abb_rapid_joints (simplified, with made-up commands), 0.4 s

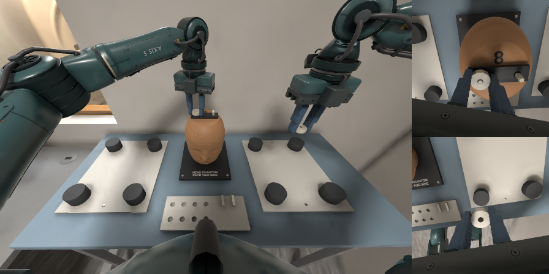R joints 127 54 -104 109 -64 98 -130, 396 -237 256, 0 0 -100, 8 -100 0, 26. L joints 103 11 -85 67 -80 102 -139, 524 33 228, 0 0 -100, -27 -96 0, 27. Torso joints 331. Base. Head 0 40. Camera 114 0 460, 76 0 -64, 0 -100 0
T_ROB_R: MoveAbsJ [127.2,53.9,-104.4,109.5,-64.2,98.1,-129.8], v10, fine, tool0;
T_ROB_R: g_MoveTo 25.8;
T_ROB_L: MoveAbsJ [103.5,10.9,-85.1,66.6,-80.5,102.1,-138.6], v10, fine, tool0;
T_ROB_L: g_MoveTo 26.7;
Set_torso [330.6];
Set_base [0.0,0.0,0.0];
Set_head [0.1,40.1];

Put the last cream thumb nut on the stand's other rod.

T_ROB_R: g_MoveTo 0.4;
T_ROB_L: MoveAbsJ [103.5,11.1,-85.1,67.2,-80.6,102.0,-138.9], v10, fine, tool0;
T_ROB_L: g_MoveTo 36.6;
Set_base [-0.2,0.0,0.0];
